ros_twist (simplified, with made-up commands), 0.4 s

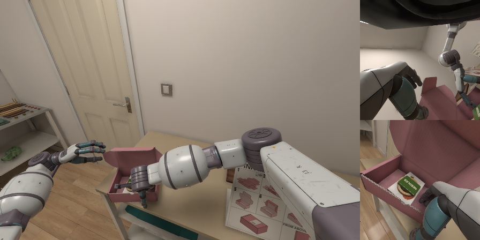R 601 99 831, -16 2 -99, 98 -10 -16, 82, tips 21 6 154, 30 109 155, 5 109 155. L 730 318 1020, 25 -89 -39, 17 44 -88, 62, tips 19 -14 153, 30 -95 154, 6 -99 155. Base. Camera 149 -12 1543, 85 -11 -52, -13 -99 0

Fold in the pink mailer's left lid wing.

right_twist: {linear: {x: 0.000, y: 0.000, z: 0.000}, angular: {x: 0.00, y: 0.00, z: 0.00}}
right_gripper: {position: 0.087}
right_thumb: {thumb_x: 0.000, thumb_y: 0.000, thumb_z: 0.000}
right_index: {index_x: 0.000, index_y: 0.000, index_z: 0.000}
right_middle: {middle_x: 0.001, middle_y: -0.001, middle_z: 0.003}
left_twist: {linear: {x: 0.062, y: 0.051, z: -0.020}, angular: {x: 0.08, y: 0.66, z: 0.00}}
left_gripper: {position: 0.062}
left_thumb: {thumb_x: 0.001, thumb_y: -0.003, thumb_z: 0.000}
left_index: {index_x: 0.001, index_y: -0.007, index_z: 0.000}
left_middle: {middle_x: 0.000, middle_y: 0.000, middle_z: 0.000}
cmd_vel: {linear: {x: 0.000, y: 0.000}, angular: {z: 0.000}}
